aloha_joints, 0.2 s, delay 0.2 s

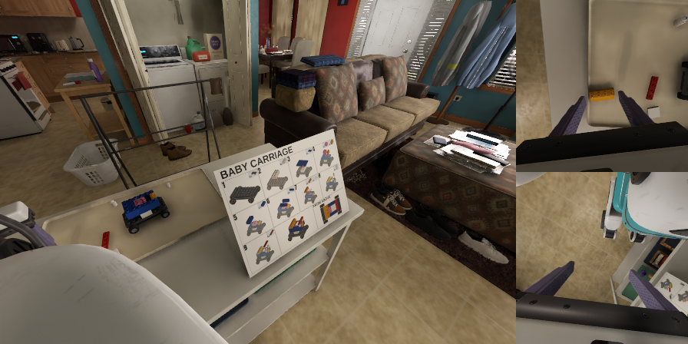R joints 113 52 -70 136 -51 104 -88, 242 -185 285, 0 0 -100, 0 100 0, 128. L joints 8 132 -100 101 -1 30 -16, 4 652 54, 0 0 -100, 98 -18 0, 76. Torso joints 328. Base. Head 35 38. Camera 141 49 530, 65 45 -62, 57 -82 0
[0.136, 2.300, -1.740, 1.767, -0.020, 0.524, -0.278, 0.60, 1.981, 0.909, -1.229, 2.382, -0.897, 1.808, -1.538, 1.00, 0.328, 0.000, 0.000, 0.000, 0.611, 0.663]

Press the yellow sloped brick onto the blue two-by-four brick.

[0.147, 2.273, -1.747, 1.760, -0.024, 0.503, -0.289, 0.62, 1.981, 0.908, -1.229, 2.382, -0.897, 1.808, -1.537, 1.00, 0.328, 0.000, 0.000, 0.000, 0.610, 0.663]
